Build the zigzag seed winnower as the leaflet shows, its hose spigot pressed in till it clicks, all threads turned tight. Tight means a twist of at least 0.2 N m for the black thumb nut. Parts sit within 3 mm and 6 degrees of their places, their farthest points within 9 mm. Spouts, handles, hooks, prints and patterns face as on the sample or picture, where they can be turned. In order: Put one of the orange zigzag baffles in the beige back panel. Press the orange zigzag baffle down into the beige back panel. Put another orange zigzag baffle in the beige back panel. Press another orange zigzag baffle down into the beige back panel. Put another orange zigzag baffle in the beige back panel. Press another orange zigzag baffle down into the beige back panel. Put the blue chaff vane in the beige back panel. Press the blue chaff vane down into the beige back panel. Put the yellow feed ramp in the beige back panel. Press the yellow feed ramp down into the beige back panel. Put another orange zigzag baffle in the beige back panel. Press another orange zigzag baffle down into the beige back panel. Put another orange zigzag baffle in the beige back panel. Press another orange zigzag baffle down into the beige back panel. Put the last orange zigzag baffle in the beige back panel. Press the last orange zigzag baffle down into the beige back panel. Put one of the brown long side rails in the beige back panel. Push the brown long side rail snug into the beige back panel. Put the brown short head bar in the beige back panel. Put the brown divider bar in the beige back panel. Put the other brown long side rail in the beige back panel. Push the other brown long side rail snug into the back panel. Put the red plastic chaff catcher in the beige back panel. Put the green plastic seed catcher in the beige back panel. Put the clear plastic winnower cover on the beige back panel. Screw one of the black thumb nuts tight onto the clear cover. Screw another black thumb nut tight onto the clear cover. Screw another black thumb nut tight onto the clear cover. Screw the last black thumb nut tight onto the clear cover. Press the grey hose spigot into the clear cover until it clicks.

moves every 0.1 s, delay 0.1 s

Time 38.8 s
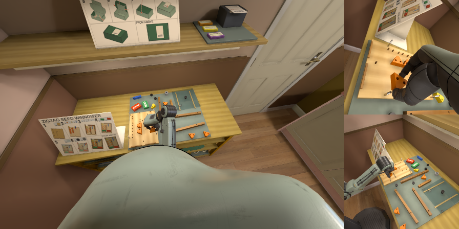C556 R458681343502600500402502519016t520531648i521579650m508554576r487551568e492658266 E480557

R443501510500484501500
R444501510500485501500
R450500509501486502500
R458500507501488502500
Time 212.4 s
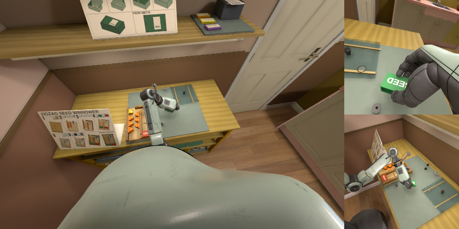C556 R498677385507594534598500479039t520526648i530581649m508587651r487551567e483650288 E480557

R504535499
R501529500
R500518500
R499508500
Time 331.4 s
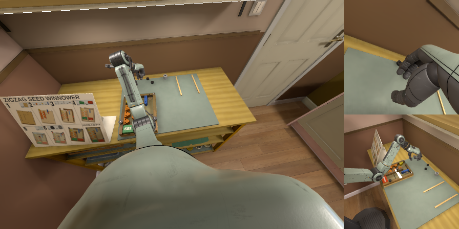C556 R439631413500600500525500597042t520526649i531587650m508587650r487548580e463622318 E480557

R509501534500510500500
R510505536500511500500
R510510534500511500500
R509512533501510500500
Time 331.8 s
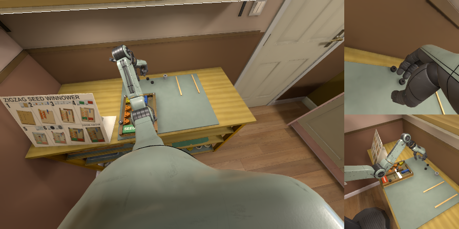C556 R443633427500600499539501592042t520526649i531587650m508587650r487548580e463611326 E480557

R508513529501508500500
R507516524501507500500
R506517522501507500500
R505516520501506500500
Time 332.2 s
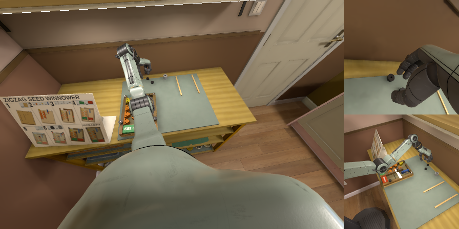C556 R446639439500600499550501586042t520526649i531587650m508587650r487548580e462599333 E480557

R505514517501505500500
R504511512501504500500
R502505506
R500501502
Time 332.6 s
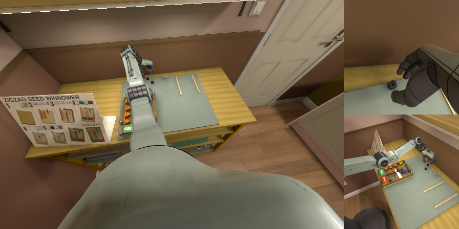C556 R448644445500600499556501583042t520526649i531587650m508587650r487548580e462589337 E480557

R500500500501500500500
R500500500
R500501500
R500503500t500503500i500497500m500497500
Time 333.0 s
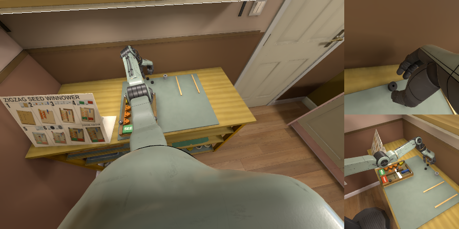C556 R448645446500600500556500583042t520526649i531587650m508587650r487548580e462590337 E480557

R500509500500502500500t500505500i500494500m500494500
R500514501500503500500t500505500
R499515501t500504500i500494500m500494500
R499513500t500504500i500494500m500494500
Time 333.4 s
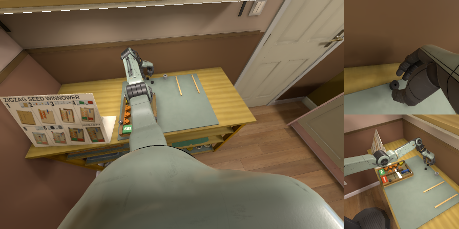C556 R448649446500600500558500581032t520530649i531581650m508581650r487548580e462586338 E480557

R500510500t500504500i500494500m500494500
R500505500t500504500i500494500m500494500
Rt500504500i500494500m500494500
Rt499504500i500494500m500494500
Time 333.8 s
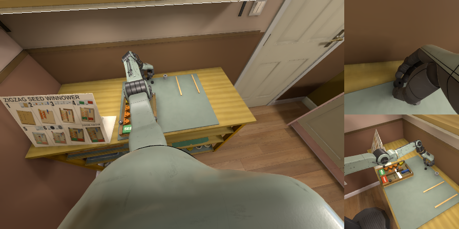C556 R448653446500600500558500581020t520534649i531574650m508574650r487548580e461585338 E480557

Rt500501500i500498500m500499500
Rt500506498i499497498m500498498r500500499
Rt501511497i499496498m500496497r500500496
Rt502514496i499494498m500494497
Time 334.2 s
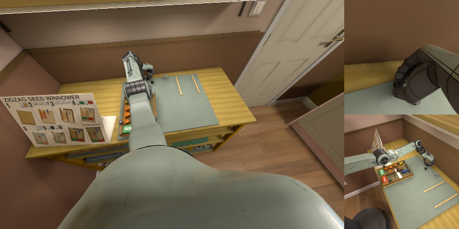C556 R448652446500600500558500581018t519535649i531571650m508572650r487548579e462585338 E480557

Rr500500496
R500495500i499493498m499494498r500500497e501497500
R500488500r500500497e501490500
R501481500r500500497e501486499
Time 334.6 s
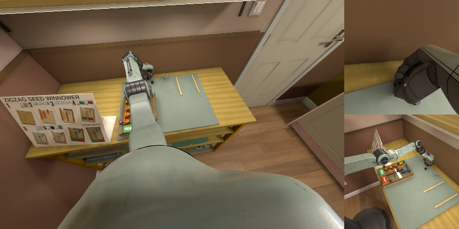C556 R448652446500600500558500581016t520537648i531571650m508571650r487548574e462585338 E480557

R501475500r500501497e501485499
R500478499e500484499
R500481499r500501497e500481500
R500482500e500479500
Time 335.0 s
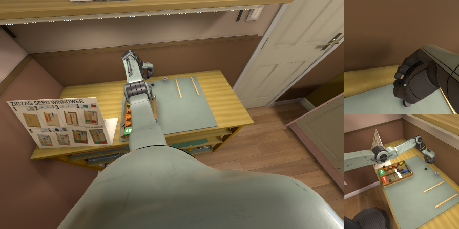C556 R448651446500600500558500581015t520537648i531571650m508571650r487549571e462585337 E480557

R500481500e500480500
R500481500r500501498e500481500
R500481500e500482500
R500482500e500483500
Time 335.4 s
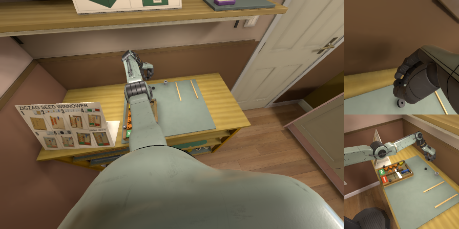C556 R448651446500600500558500581015t520537648i531571650m508571650r487550568e462585338 E480557

R500483500r500501500e500483500
R500483500e500483500
R500484500e500483500
R500487499e500483500
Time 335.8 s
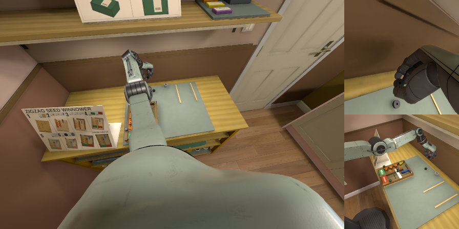C556 R448650446500600500558500581015t520537648i531571650m508571650r487551568e462585338 E480557

R500493499e500483500
Re500491500
hold
R500500501
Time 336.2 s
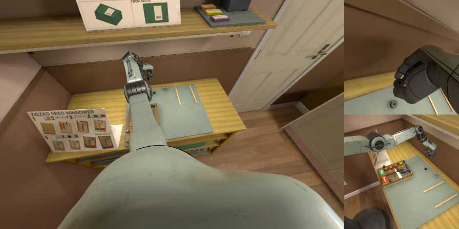C556 R448653446500600500558500581015t520537648i531571650m508571650r487551568e462586338 E480557

hold
hold
R501499498500499500500
R502499494500497500500i498492497
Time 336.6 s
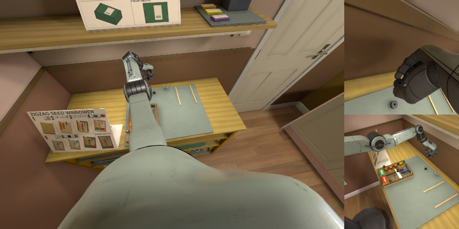C556 R448653446500600500558500581015t520537648i531571650m508571650r487551568e462587337 E480557

R503501492500496500500
R503500491500495500500
R504499489500494500500
R505500485500492500500
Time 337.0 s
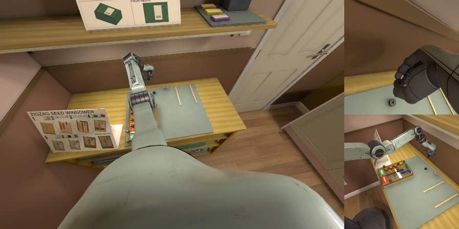C556 R449653442500600500553500585015t520536648i531571650m508571650r487551568e465603332 E480557

R506501482500491500500
R506501482500490500500
R506500483499490500500
R507500480499489500500
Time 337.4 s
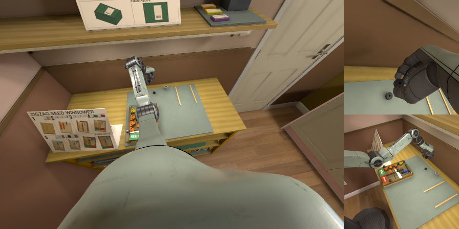C556 R452653435500600500540499592015t520536648i531571650m508571650r487551568e469617324 E480557

R509500474500486501500
R511500469500484500500
R512500468499483500500
R514502463499480500500
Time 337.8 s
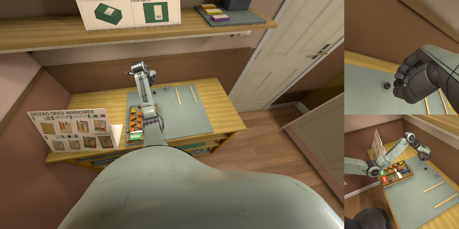C556 R456653423500600501519499598015t520536648i531571650m508571650r487551568e476631314 E480557

R515506457499477500500
R516512454499475500500
R517522453499474500500
R515527459499477501500
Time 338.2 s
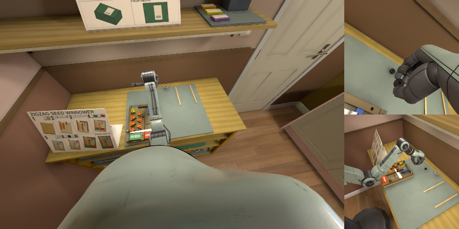C556 R462656404500600501484499599015t520536648i531571650m508571650r487551568e485644299 E480557

R510523472498485501500
R506515485498492500500
R502507494499496500500
hold
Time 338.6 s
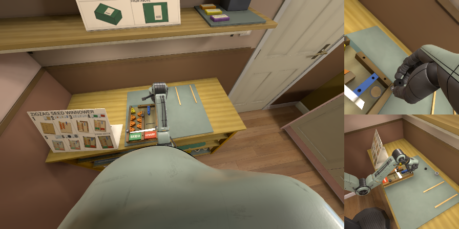C556 R466665393500600500464499593015t520536648i531571650m508571650r487551568e489649291 E480557

hold
R500501501499502500500
R500503502499503501500
R500503502500504501500
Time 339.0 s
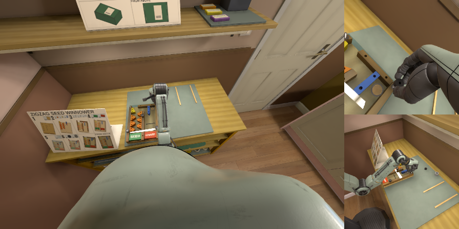C556 R466665393499600500465500594015t520536648i531571650m508571650r487551568e489649291 E480557

R501503502501504501500
R500504501
R500505500
R500506500
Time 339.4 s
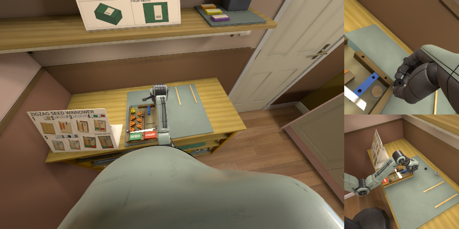C556 R466667394498600500469499595015t520536648i531571650m508571650r487551568e489649290 E480557

R500507500
R500506500
R500505500
R500504500
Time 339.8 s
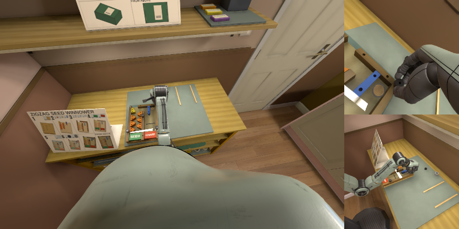C556 R466670394498600500469499595015t520536648i531571650m508571650r487551568e489650289 E480557

R500503500500502500500
R500502500500515500500
R500502500500528500500
R500501500500533499500
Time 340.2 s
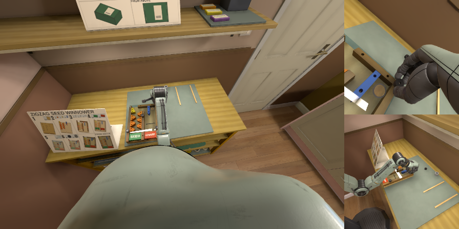C556 R466670394498600501483499599015t519536648i531571650m508570650r487551568e487650287 E480557

R500501500500534499500
R500502500500535500500
R500501499500533500500
R500501500500520499500
